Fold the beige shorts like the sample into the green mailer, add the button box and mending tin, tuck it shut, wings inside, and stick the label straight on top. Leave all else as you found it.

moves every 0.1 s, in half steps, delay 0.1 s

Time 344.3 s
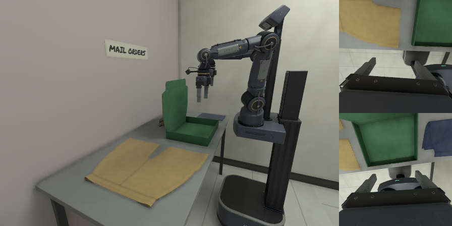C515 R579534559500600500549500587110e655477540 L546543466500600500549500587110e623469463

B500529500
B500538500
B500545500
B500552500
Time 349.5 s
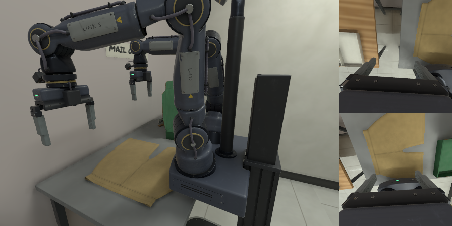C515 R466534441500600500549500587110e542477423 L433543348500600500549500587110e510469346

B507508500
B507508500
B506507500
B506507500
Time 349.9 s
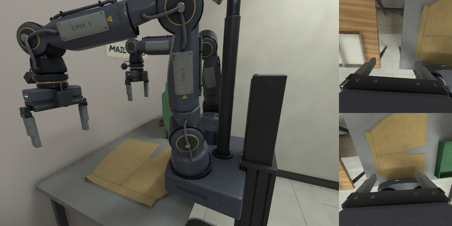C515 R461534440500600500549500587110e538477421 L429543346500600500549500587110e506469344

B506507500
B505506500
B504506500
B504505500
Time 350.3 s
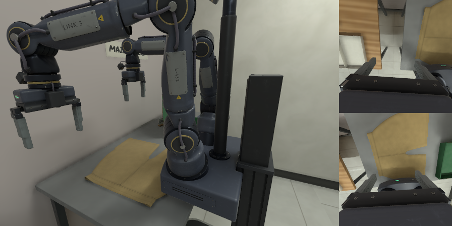C515 R457534438500600500549500587110e533477419 L425543344500600500549500587110e501469343

B504505500
B504504500
B503503500
B502503500
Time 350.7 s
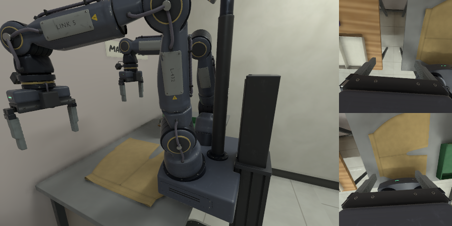C515 R455534437500600500549500587110e531477419 L422543343500600500549500587110e499469342

hold
B501501500
hold
hold
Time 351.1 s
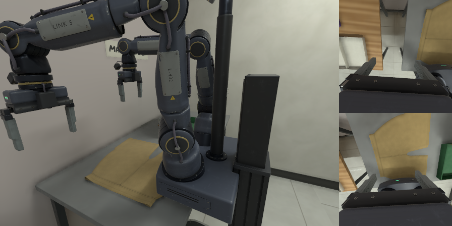C515 R454534437500600500549500587110e530477418 L422543343500600500549500587110e499469342

hold
hold
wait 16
R505494503500500502500
R506486507501498504500
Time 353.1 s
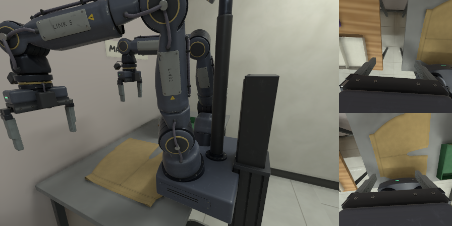C515 R454534437500600500549500587110e531477418 L421543343500600500549500587110e498469342

R507478511499494506500
R510470516500492510500
R513462522501492514500
R515452527500490516500
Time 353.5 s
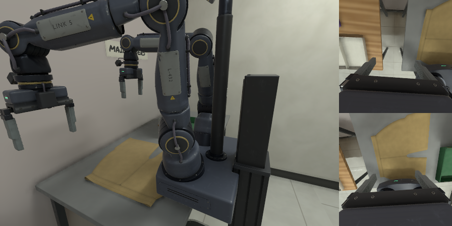C515 R455529440494600500545503589110e536474421 L421543343500600500549500587110e498469342

R518448533500488516500
R520446543500488518500
R523446548499486521500
R527448553499484521500
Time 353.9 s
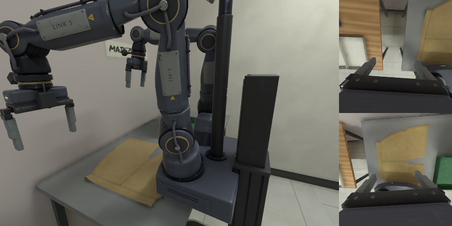C515 R458519446482598499538508592110e544471427 L421543343500600500549500587110e498469342

R529452561501484520500
R528458567499482521500
R527468574499480521500e556488583
R524486577498480517500e550494591
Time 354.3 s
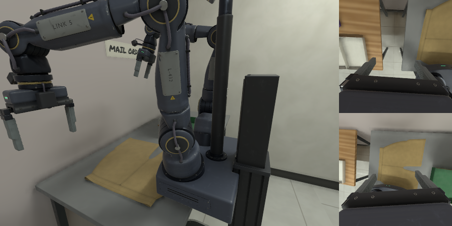C515 R464508459467594495523514596110e557466440 L421543343500600500549500587110e498469342

R519500580497478515500e543500597
R515514581497478515500e536508602
R508524576494480512500e526514605
R499530568492486508500e511518602
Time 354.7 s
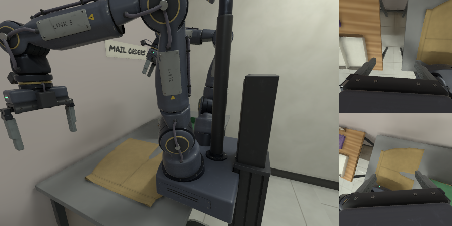C515 R468508476457589487505517598110e567466461 L422543343500600500549500587110e498469342

R493532557491496504500e501520592
R488534544491502498500e489520576
R479542534492502494500e473520570
R474550529492502492500e463518562
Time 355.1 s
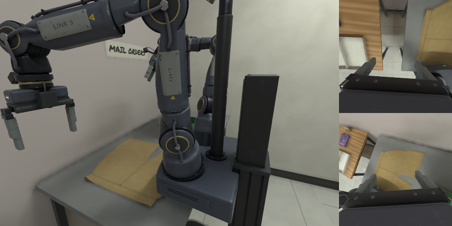C515 R466517490456587477500525597110e566472485 L422543343500600500549500587110e498469342

R471556517493500487500e455518552
R468566514496500484500e445518546
R468572505500500484500e440516534
R467574498504498483500e434514526
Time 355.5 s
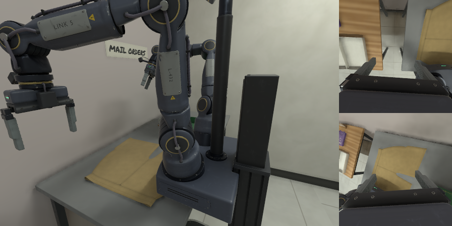C515 R458530494465590474502529596110e554476496 L422543343500600500549500587110e498469342

R470572493506498482500e432512516
R473574488508496482500e430512508
R476570487512496483500e432510497
R480564486514496482500e434510491
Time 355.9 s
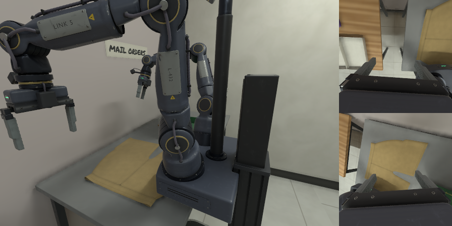C515 R452545493477594477504525597110e543478498 L421543343500600500549500587110e498469342

R482558486513496485500e437508486
R485554487513496487500e442508481
R487546489516494488500e447506477
R489538490516494488500e454506478
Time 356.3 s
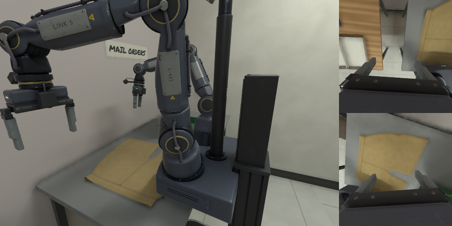C515 R447560490491599487503513599110e526480494 L421543343500600500549500587110e499469342

R494532491514496491500e460504479
R497526495511496493500e471504480
R497520495509498496500e476504483
R497514497507498496500e480502486
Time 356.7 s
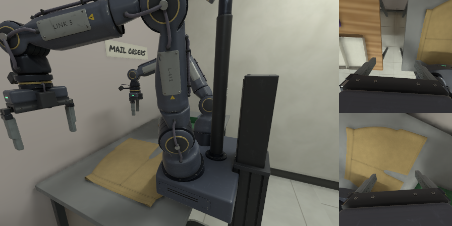C515 R445567488498600497500503600110e519481490 L421543343500600500549500587110e499469342

R500508498505498497500
hold
hold
hold
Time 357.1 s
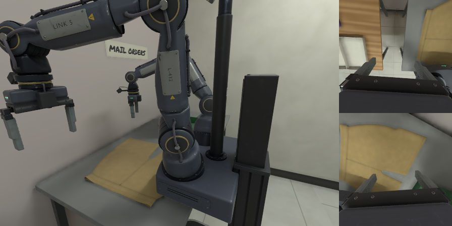C515 R445569487500600500499500600110e517481488 L421543343500600500549500587110e498469342

hold
hold
R504498501
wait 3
R499502506500498500460 L499506521500504500460
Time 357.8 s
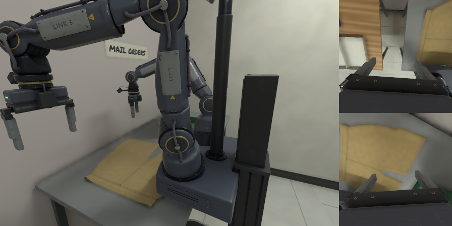C515 R445569488500600500499500600110e518481488 L421543343500600500549500587110e498469342

R493504514500498500460 L494516543500510500460
R487510522500496500460 L488526562500514500460
R486514526500494500460 L487534575500518500460
R484516528500494502473 L486538579500520500467
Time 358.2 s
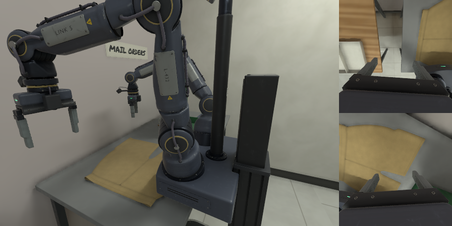C515 R442570491501600500496500600080e515483490 L419547354501600500556500583086e493470341

R484518528500494502500 L485538577500520502500
R482520529 L487542575500520502500
R482524529500496500500 L486544573500520502500
R482526529500494500500 L486546571502520500500
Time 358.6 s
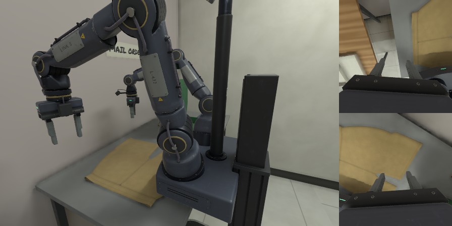C515 R438575498500600500493500600060e510488493 L416557371500600499568500573060e482471343

R484526528500494500500 L487548569502518500500
R484528528500494500500 L487548567500518502500
R484528528500494502500 L488550564500520502500
R482530529500494502500 L488552562500520502500
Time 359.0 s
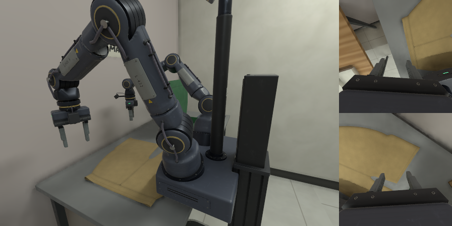C515 R434581504500600500488500599060e506494496 L412568386500600500578500562060e470475348

R482532529500494500500 L490552562500520500500
R482534529500494500500 L489556560500518500500
R482536529500494502500 L488558556500516502500
R482540529500494502500 L490560554502518501500
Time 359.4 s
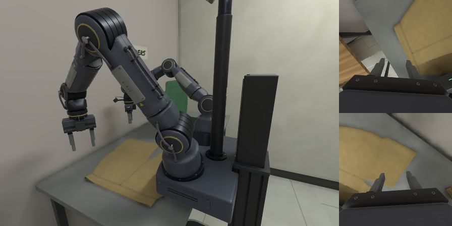C515 R429589510500600500483500599060e501501499 L409581399500600499586500551060e457481355

R482546529500494500500 L490564554502518500500
R484548528500492500500 L489566550500516500500
R484550528502492501500 L491570549500516502500
R482552529502494501500 L492572547500516502500
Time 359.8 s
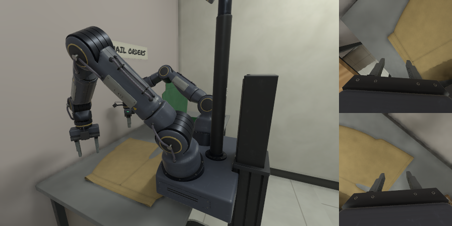C515 R425599517500600500478501597060e495511501 L406595411500600500592500539060e445490365

R482552527500494500500 L492572545500516502500
R487544522500494500500 L494558534500514500500
R493530516 L497538521500510500500
R497512507 L500518510
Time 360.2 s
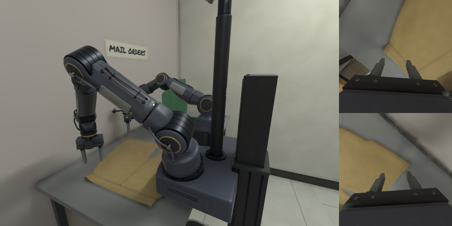C515 R421610523500600500473500596060e491521503 L405610420500600499596500528060e438498373

hold
hold
hold
hold
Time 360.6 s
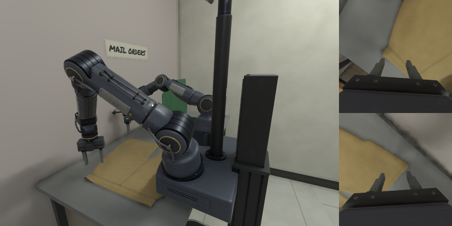C515 R421611523500600500473500596060e491521503 L405611421500600500596500527060e437499373

hold
L501496498
hold
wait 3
Re493500489
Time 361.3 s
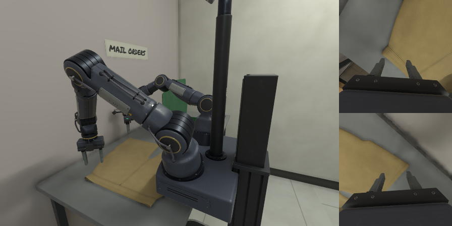C515 R421611523500600500473500596060e491521503 L405611420500600500596500527060e438499373

Re488498482
hold
hold
hold
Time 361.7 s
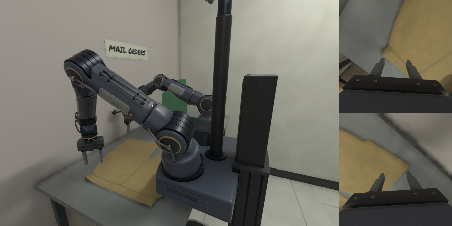C515 R421611523500600500474500596060e490520501 L405611420500600500596500527060e438499373

R502512501 L502512500
R501526504 L500526498
R499540506500498500500 L497540497
R499548506 L495548497
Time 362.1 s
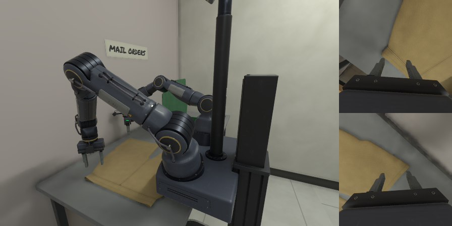C515 R421616524500600500473500596060e488524501 L404616420500600500596500527060e436502374

R499552506 L495552497
R499550506 L495550497502500501500
R499540506 L497540495e482532500
R501526504 L499526496
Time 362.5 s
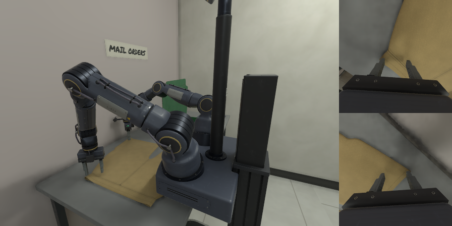C515 R420627525500600500473500596060e486532502 L403627420500600500596500527060e431509376

R502512501 L500512500
hold
hold
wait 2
R502502500 L502502500
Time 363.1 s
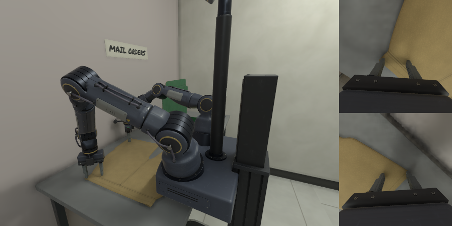C515 R420629526500600500473500596060e486534502 L402629420500600501596500527060e431510376

R502504500 L502504500
R502506500 L502504500
R502504500 L502504500
R502504500 L502504500
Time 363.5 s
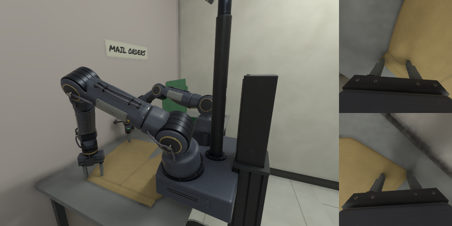C515 R420630526500600500473500596060e486535502 L402630420500600501596500527060e430511377

R502506500 L502504500
R502506500 L502506500
hold
hold
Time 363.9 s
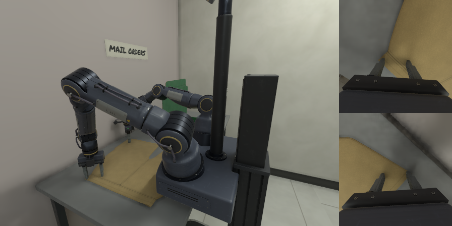C515 R420631526500600500473500596060e485535502 L402631420500600501596500527060e430511377

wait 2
R503506495500500500490 L506504499500500500490
R506506488500500500490 L513504501500500500490
R505504486498500500490 L515504503500500500490
hold
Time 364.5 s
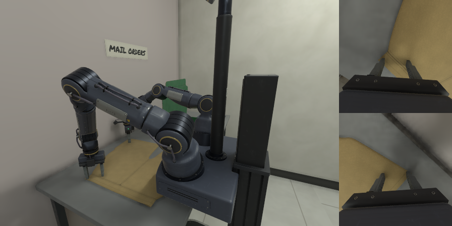C515 R420631525500600500473500596060e486534502 L404631420499600500596500527056e431511378

L504504501500500500490
R503504497500500500490 L502504500500500500492
hold
R503504497500500500504
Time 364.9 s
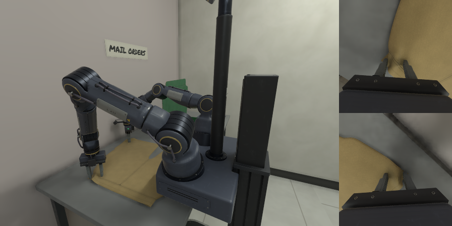C515 R420631524500600500473500596041e486534502 L404631420500600500596500527043e431511378

hold
R504504499
hold
L502504500500502500505
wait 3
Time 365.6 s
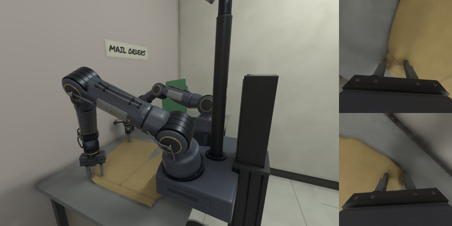C515 R420631524499600500473500596045e486534502 L404631420500600500596500527048e431511378

L501504498500500500496
hold
hold
R503504497500500500490 L504504499500500500490
R506506492500500500490 L508504500500500500490
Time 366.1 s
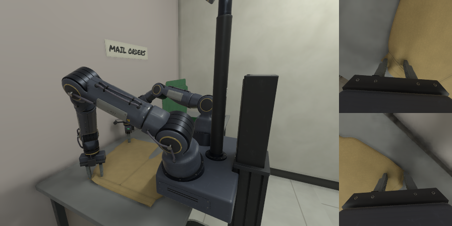C515 R420631524499600500473500596045e486533502 L404630420500600501596500527039e431511378

R507506488500500498490 L513504501500500500490
R507506488 L513502501
R505506495500500500492
hold
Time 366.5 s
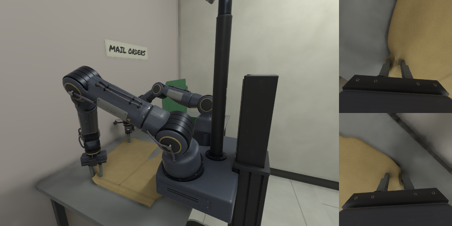C515 R421631523500600500473499596035e486532501 L406630420499600501596500527029e431510378

hold
hold
R503504495498500499504 L504504499500500500504
hold
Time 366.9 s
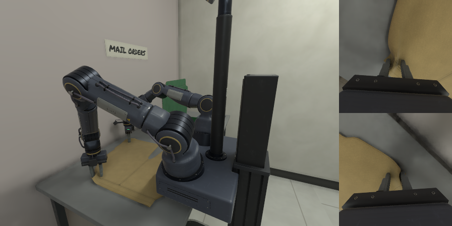C515 R421631523500600500473500596028e486532501 L406630420499600501596500527029e431510378

R504506499500500500500
hold
L504504499500500498503
R504504499500500500505 L502504500500500498496
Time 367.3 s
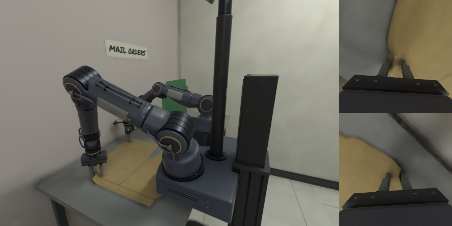C515 R421631523500600500473500596028e486532501 L406630420499600501596500527032e431510378

hold
R504506499500500500495
hold
hold
R505504495500500500490 L508504500500500500490
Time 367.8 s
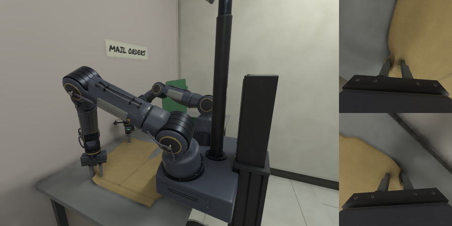C515 R421631523500600500473500596033e486532501 L406631420500600500596500527029e431510378

R506504488500500500490 L513504503500500500490
R506506488500500498490 L513504501500500500493
hold
R505506495498500500500
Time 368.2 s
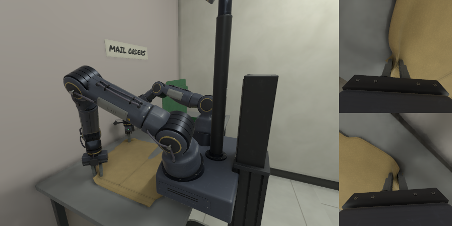C515 R421631521500600500473500596014e486531501 L407630421500600501596500527019e431510379

hold
R503506497 L504504499
hold
R503506497500500500504
hold
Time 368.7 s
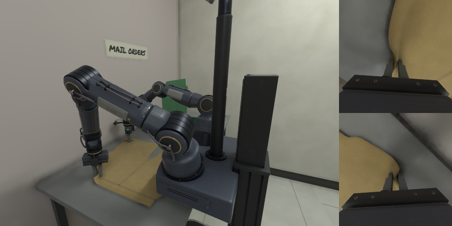C515 R421631521499600500473500596014e486531501 L407630421500600501596500527013e431510379

L504504499500500500504
R503506497500500498497
hold
R503506497500500500497
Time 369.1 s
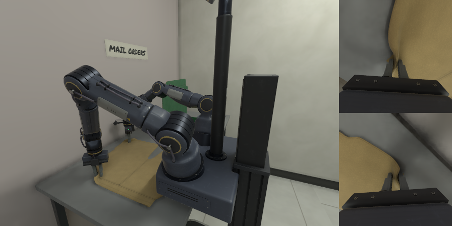C515 R421631521500600500473500596017e486531501 L407630421500600501596500527017e431510379

L504504499500502500497
hold
hold
R505506495498500500493 L506504501500500500492
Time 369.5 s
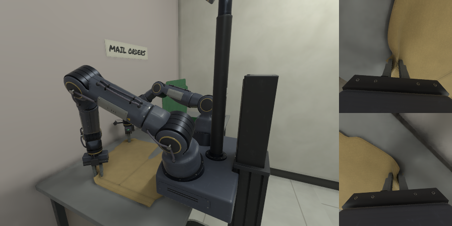C515 R421631521500600500473500596015e486531501 L407630421499600501596500527015e431509379

R507506488498500500493 L513504501500500500493
R507506486500500500493 L513504501
hold
L506504501
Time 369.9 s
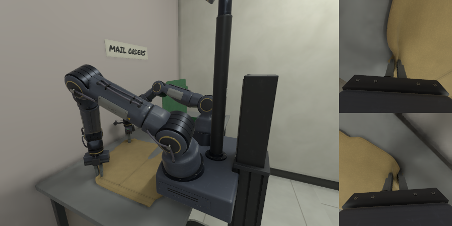C515 R422631520499600500473499596015e486530501 L409630421499600501596501527007e432509379

L506504501500500498500
hold
hold
R503504497
